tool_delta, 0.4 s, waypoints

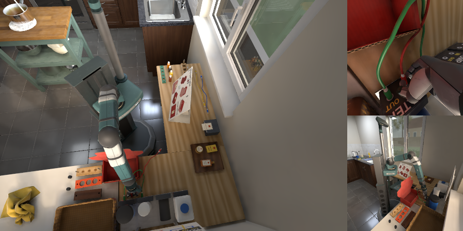R -214 1237 -23, -43 67 -61, 76 63 16, 3, tips 20 33 107, 18 57 108, 6 45 63. Base. Camera 2037, 6 89 44, 100 -6 0

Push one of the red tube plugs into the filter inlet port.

R496498503500500500497t499514492i503487492m500500500 B500500500
